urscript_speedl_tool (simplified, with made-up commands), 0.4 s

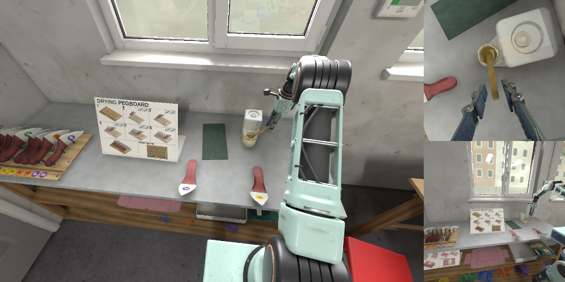R 292 609 634, -14 99 0, 20 3 98, 36. Base. Head 6 49. Camera 761, 0 75 66, 100 0 0

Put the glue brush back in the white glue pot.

speedl(in_tool([0.000, 0.000, 0.001, 0.00, 0.00, 0.00]), a=5)
rq_move(237)
set_base([0.000, 0.000, 0.000])
set_head([0.00, 0.00])
